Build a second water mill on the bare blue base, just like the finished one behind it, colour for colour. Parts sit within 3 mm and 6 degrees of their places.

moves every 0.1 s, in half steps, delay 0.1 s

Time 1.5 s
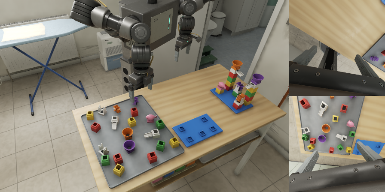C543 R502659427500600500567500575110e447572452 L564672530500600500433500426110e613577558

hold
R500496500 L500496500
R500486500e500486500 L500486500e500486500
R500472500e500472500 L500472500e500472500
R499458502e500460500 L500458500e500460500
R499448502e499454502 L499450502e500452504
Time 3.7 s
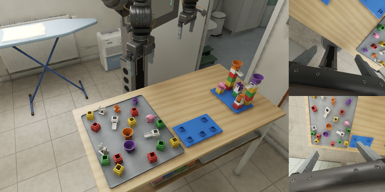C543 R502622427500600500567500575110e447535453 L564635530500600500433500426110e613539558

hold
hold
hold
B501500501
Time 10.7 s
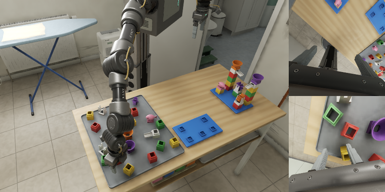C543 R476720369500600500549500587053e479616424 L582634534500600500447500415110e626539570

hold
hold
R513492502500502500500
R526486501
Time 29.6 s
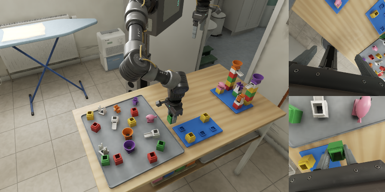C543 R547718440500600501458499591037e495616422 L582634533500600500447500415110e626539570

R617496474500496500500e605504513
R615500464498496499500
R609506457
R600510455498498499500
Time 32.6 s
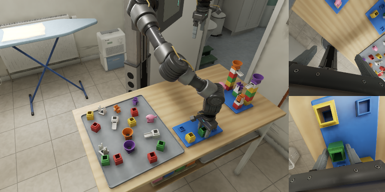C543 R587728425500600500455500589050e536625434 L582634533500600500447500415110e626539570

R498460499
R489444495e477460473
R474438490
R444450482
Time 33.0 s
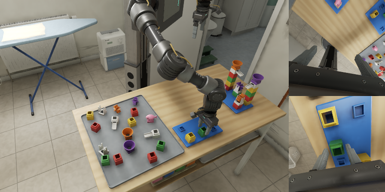C543 R585720424501600500455500589050e534620431 L583634533500600500447500415110e626539570

R416466471502500501504
R392478461
R381482456500502500500
R374486452
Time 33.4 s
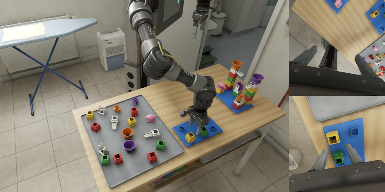C543 R568713418500600500455500589054e519614424 L583634534500600500447500415110e626539570

R375488455
R374492457502502501500
R375494455
R373498454
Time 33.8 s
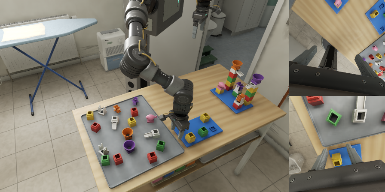C543 R544711409500600500456500590054e496610421 L582634533500600500447500415110e626539570

R373500454500502500500e411470506
R373504454
R376506453500502500500
R375508455500502500500
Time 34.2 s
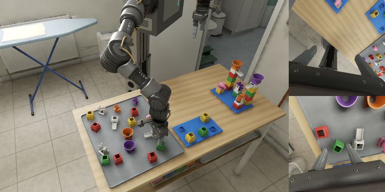C543 R522711401500600500457500590054e477604422 L582634533500600500447500415110e626539570

R375510455
R375514455500502500500
R378516454
R383518457499502502500
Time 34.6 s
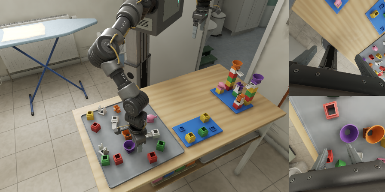C543 R494714391500600501458499591054e465602425 L582634534500600500447500415110e626539570

R398518462
R421514471
R445510480
R473504491
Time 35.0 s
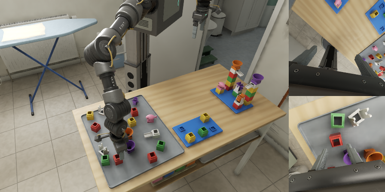C543 R475717384500600501459499591054e462602426 L582634533500600500447500415110e626539570

R490502497
hold
hold
hold
R502514501
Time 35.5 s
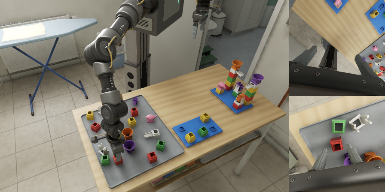C543 R473717383500600501459499591054e462603426 L582634533500600500447500415110e626539570

R504528502
R503536504
R504534502
R502532501498498499500
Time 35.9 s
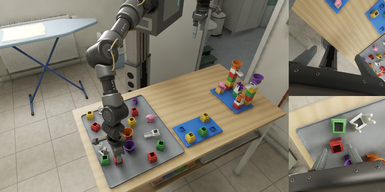C543 R473722384500600501459499591054e464606426 L582634533500600500447500415110e626539570

R500530500
R499526502
R502524501
R500514500
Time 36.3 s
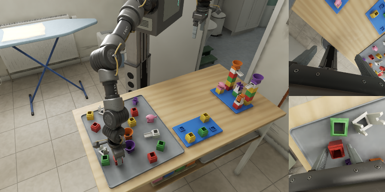C543 R473728384500600500458500591054e467611426 L582634533500600500447500415110e626539570

R500506500
hold
R500500500500500500475
hold
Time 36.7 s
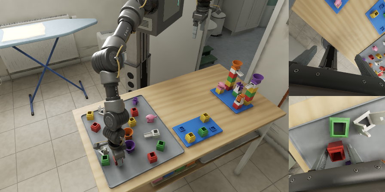C543 R473730384500600500458500591054e468613426 L583634533500600500447500415110e626539570

hold
hold
hold
hold
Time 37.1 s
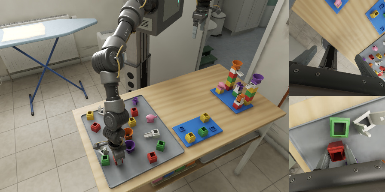C543 R473730384500600500458500591037e468613426 L582634533500600500447500415110e626539570

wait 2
R502480501
R504460502
R508440506
R520434514
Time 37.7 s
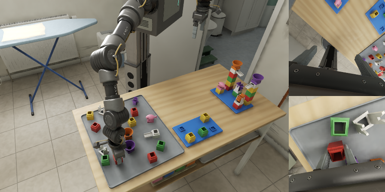C543 R474728384500600500458500591037e466610426 L582634533500600500447500415110e626539570

R543440525
R568458539
R588478552
R603490559
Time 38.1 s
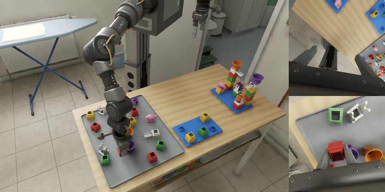C543 R481716388500600500458500591037e460601427 L582634534500600500447500415110e626539570

R610496562500498500500e530504488
R610498562
R609498564
R606500565502498501500
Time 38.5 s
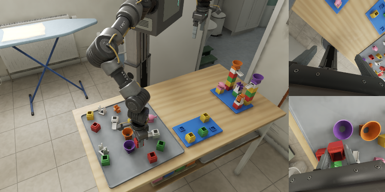C543 R502714400500600499457501590037e465601425 L582634533500600500447500415110e626539570

R607500563
R610502562501496498500
R610506562
R609508564e591526491
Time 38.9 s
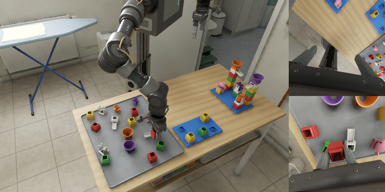C543 R523714412500600500456500590037e477606422 L582634533500600500447500415110e626539570

R607512563502498501500e596528495
R605514559e598530500
R597518556500498500500
R586518548
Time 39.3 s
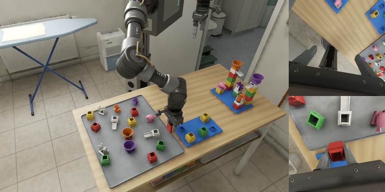C543 R545717424500600501455499589037e495612421 L582634533500600500447500415110e626539570

R563518539
R541516526
R521510512
hold
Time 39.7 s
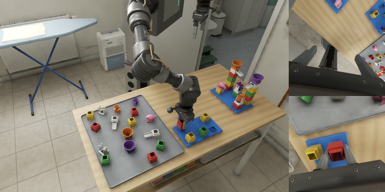C543 R558720432500600500454500589037e508617423 L583634533500600500447500415110e626539570

hold
hold
hold
R499514502
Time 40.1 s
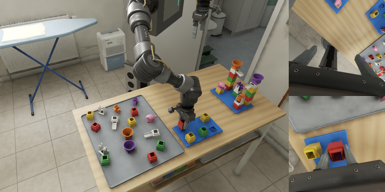C543 R559721433500600500454500589037e509618423 L582634533500600500447500415110e626539570

R499528502
R496532503
R497526501
R500522500
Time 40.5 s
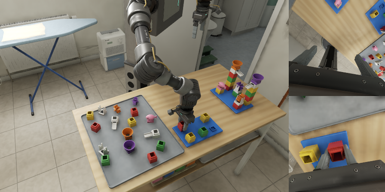C543 R559726433500600500454500589037e510620424 L583634533500600500447500415110e626539570

R500520500
R500518500
R499516502
R499514502
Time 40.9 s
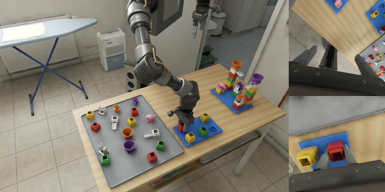C543 R559728433500600500454500589037e510622425 L582634534500600500447500415110e626539570

hold
hold
hold
R497506501
R497500501500500500513
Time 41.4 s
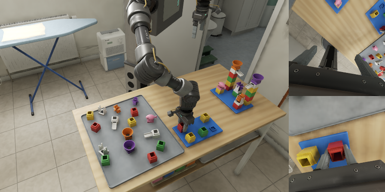C543 R559728433500600500454500589037e510622425 L582634534500600500447500415110e626539570

hold
R499498502
R499498502
R502494501
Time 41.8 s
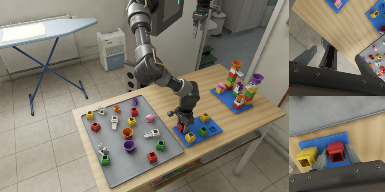C543 R559728433500600500454500589050e510622425 L583634533500600500447500415110e626539570

R500480500
R500462500
R492446503
R480440510
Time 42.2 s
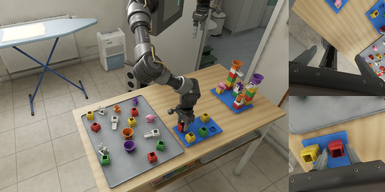C543 R559724433500600500454500589050e509620424 L583634533500600500447500415110e626539570

R455450520500502500500e458466486
R430468530500504500504
R407482540500506500500
R392490548502506501500
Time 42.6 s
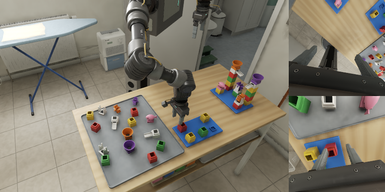C543 R549714437501600500456501590054e500614422 L583634534500600500447500415110e626539570

R385494549502508501500
R383498550502508501500
R384502553500510500500
R384506553500510500500
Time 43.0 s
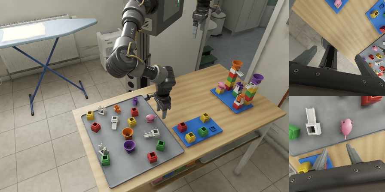C543 R526713447500600500460500592054e482611422 L582634533500600500447500415110e626539570

R384510553500508500500
R387512550502508501500
R393516546502506501500
R405516541500506500500
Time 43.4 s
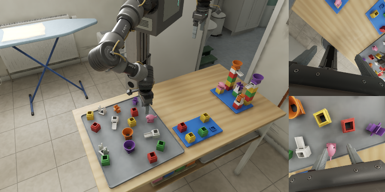C543 R504715457500600500466500594054e465608426 L582634533500600500447500415110e626539570

R427514531
R452510521500502500500
R477506511
hold
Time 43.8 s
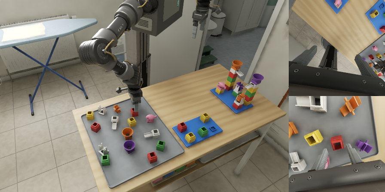C543 R490718463500600500468500595054e456604429 L582634534500600500447500415110e626539570

hold
hold
hold
R502514501
R502528501
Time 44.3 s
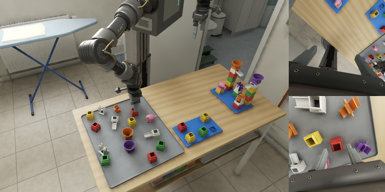C543 R490718463500600500468500595054e456604429 L582634533500600500447500415110e626539570

R502534501e520522494
R503532499
R503530499
R501528503
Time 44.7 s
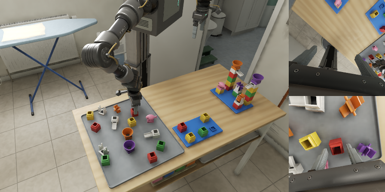C543 R490724463500600500468500595054e459608428 L582634533500600500447500415110e626539570

R499524502
R499522502
R498514499
R500506500
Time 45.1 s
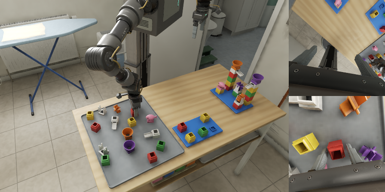C543 R491729463500600500468500595054e461612428 L582634533500600500447500415110e626539570

hold
R500500500500500500475
hold
hold
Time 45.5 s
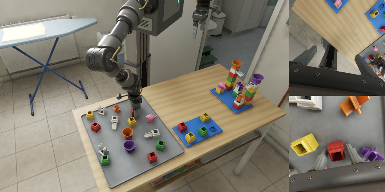C543 R490730463500600500468500595054e462613428 L582634533500600500447500415110e626539570

hold
hold
hold
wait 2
R504482500
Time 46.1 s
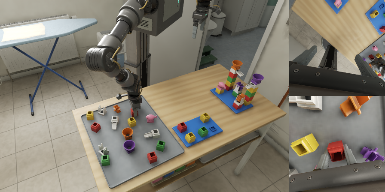C543 R490730463500600500468500595037e461613429 L582634533500600500447500415110e626539570

R510464498
R529448494500498500500
R553446488
R581448479500498500500
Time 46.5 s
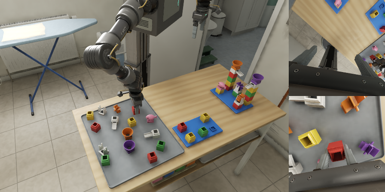C543 R494723462500600500468500595037e460609428 L582634533500600500447500415110e626539570

R602454474500498500500
R614468471499496502500
R619480469499496502500
R622488468499496502500e605520480
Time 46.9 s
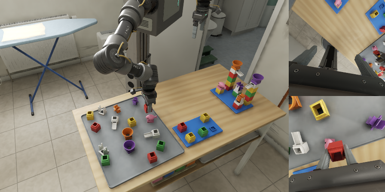C543 R514715457500600500466500594037e470610425 L582634533500600500447500415110e626539570

R621492470500496500500e604514486
R623494471500494500500e605512491
R623494471500494500500e601514498
R622492468498494499500e599508501
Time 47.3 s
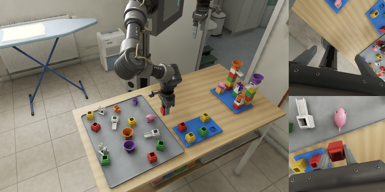C543 R538713451500600500463500593037e490613422 L582634533500600500447500415110e626539570

R622492468498494499500e599504506
R622494468500494500500
R623496471500494500500
R623498471
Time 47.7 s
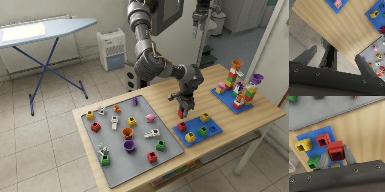C543 R562712444500600501459499591037e510615423 L582634533500600500447500415110e626539570

R621500470498496499500
R619504469498496499500
R619508469498496499500
R607524472498496499500e601508553
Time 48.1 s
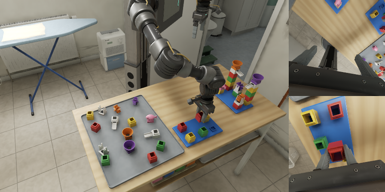C543 R586713438499600501457499590037e530616428 L582634533500600500447500415110e626539570

R588538478e592514558
R561540483
R539532488
R517518493
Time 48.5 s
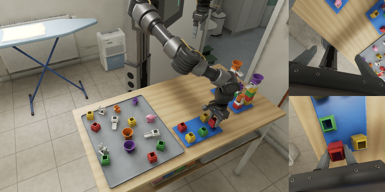C543 R602719434499600500455499589037e549619439 L583635534500600500447500415110e626539570

R504508497
hold
hold
hold
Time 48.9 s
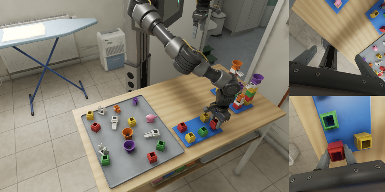C543 R603721434500600500455500589037e552620442 L582634533500600500447500415110e626539570

R500514500
R497528501
R497532501
R500526500
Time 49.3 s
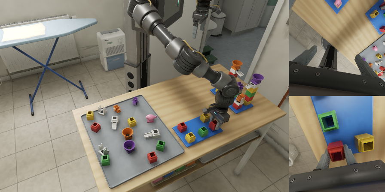C543 R603724434500600500455500589037e552622443 L583634534500600500447500415110e626539570

R500522500
R500520500
R499518502
R497516501
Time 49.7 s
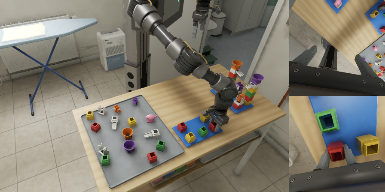C543 R603728434500600500455500590037e554625446 L582634534500600500447500415110e626539570

R497516501
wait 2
R497508501
R497502501500500500513
R497500501
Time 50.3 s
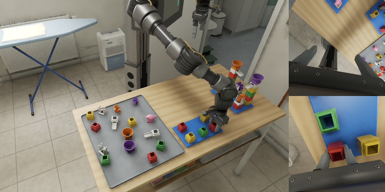C543 R603728434500600500455500589037e554625446 L582634534500600500447500415110e626539570

hold
hold
R500494500
R500478500
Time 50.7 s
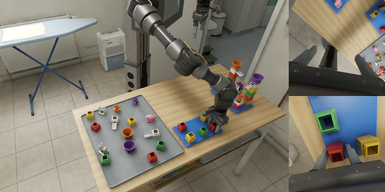C543 R603728434500600500455500589050e553625445 L582634533500600500447500415110e626539570

R500460500
R491444500
R474440503
R445450504
